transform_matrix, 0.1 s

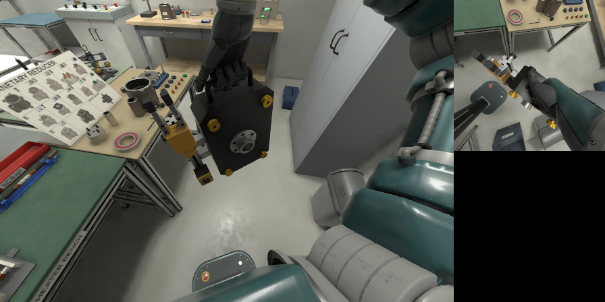R 384 -111 1239, -59 -6 -81, 78 20 -59, 0, tips 55 100 78, 23 52 64, 5 47 60, -12 45 56, -28 42 59. Base. Head -17 52. Camera 130 -27 1420, 58 -18 -79, -29 -96 0
matrix: -0.196 0.783 -0.590 0.384 0.978 0.201 -0.059 -0.111 0.072 -0.588 -0.805 1.239; gripper: 0.000; thumb: 0.055 0.100 0.078; index: 0.023 0.052 0.064; middle: 0.005 0.047 0.060; ring: -0.012 0.045 0.056; little: -0.028 0.042 0.059
base: 0.000 0.000 0.000
head: -0.295 0.908

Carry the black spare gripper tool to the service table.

matrix: -0.209 0.821 -0.531 0.387 0.976 0.206 -0.066 -0.109 0.055 -0.532 -0.845 1.252; index: 0.023 0.051 0.060; middle: 0.005 0.048 0.057; ring: -0.012 0.047 0.054; little: -0.028 0.042 0.058
base: 0.049 -0.026 0.001
